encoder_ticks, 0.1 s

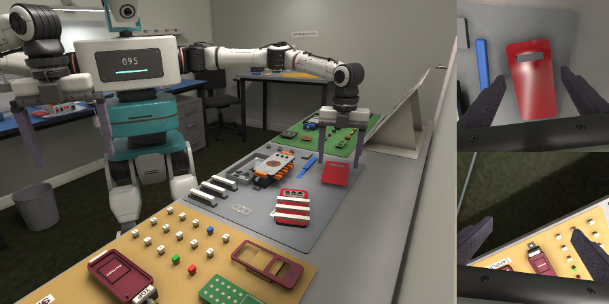R joints 105 26 -91 78 -78 98 -127, 521 -131 191, 0 0 -100, 0 100 0, 128. L joints 90 62 -97 55 94 -84 -49, 505 565 38, 0 0 -100, 67 74 0, 89. Torso joints 311. Camera 1133 40 417, -88 25 -40, 29 96 -5
3239,2340,1009,2941,1161,3158,608,128,3067,2756,941,2674,3118,1096,1487,89,311

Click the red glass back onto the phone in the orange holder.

3239,2340,1009,2941,1161,3158,608,128,3064,2755,941,2674,3118,1100,1491,89,311
